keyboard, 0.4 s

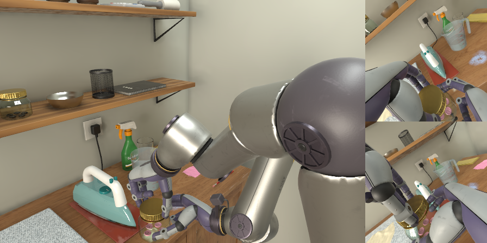R -66 459 539, -92 37 -15, -17 0 99, 71, tips 16 7 137, 26 94 138, 5 94 138, -11 28 70. L -73 408 536, 1 100 0, 76 0 -64, 60, tips 18 -12 137, 26 -88 138, 6 -88 138, -11 -28 71. Camera 603, 0 33 94, 100 0 0

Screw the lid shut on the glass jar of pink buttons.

R> x15 L> a1 f1 s1 e22 x14
